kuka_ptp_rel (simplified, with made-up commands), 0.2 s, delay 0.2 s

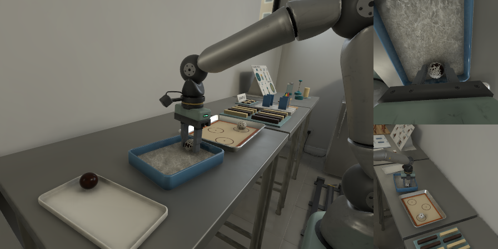R joints -9 11 7 105 -2 63 -60, 475 116 937, 0 0 -100, 97 -23 0, 44. Torso joints 374. Base. Camera 148 576 1183, 57 -76 -30, -79 -61 4

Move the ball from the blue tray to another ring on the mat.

PTP_REL {A1 -1.69, A2 -0.48, A3 -1.64, A4 0.59, A5 0.20, A6 -0.33, A7 21.76}
